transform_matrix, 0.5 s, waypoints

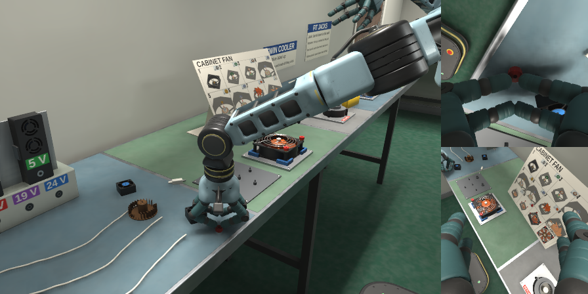R 432 -145 387, 50 63 -60, 82 -56 9, 112, tips 19 -66 131, 19 66 131, -19 66 131, -19 -66 131. L 413 571 3, 8 -11 -99, 82 58 0, 6, tips 19 11 108, 19 -11 108, -19 -6 108, -19 6 108. Base. Camera 25 1089 462, 55 -74 -39, -80 -60 0
right matrix: 0.284 0.820 0.496 0.432 0.536 -0.565 0.628 -0.145 0.795 0.088 -0.600 0.387; gripper: 0.112; thumb: 0.019 -0.066 0.131; index: 0.019 0.066 0.131; middle: -0.019 0.066 0.131; ring: -0.019 -0.066 0.131
left matrix: -0.570 0.817 0.080 0.413 0.809 0.576 -0.114 0.571 -0.140 -0.001 -0.990 0.003; gripper: 0.006; thumb: 0.019 0.011 0.108; index: 0.019 -0.011 0.108; middle: -0.019 -0.006 0.108; ring: -0.019 0.006 0.108
base: 0.000 0.000 0.000

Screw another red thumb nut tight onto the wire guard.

right matrix: 0.283 0.820 0.497 0.433 0.535 -0.565 0.628 -0.145 0.796 0.088 -0.599 0.387
left matrix: -0.570 0.818 0.080 0.422 0.809 0.576 -0.115 0.556 -0.140 -0.001 -0.990 0.066; gripper: 0.000; thumb: 0.019 0.007 0.105; index: 0.019 -0.004 0.104; middle: -0.019 0.000 0.104; ring: -0.019 0.000 0.104
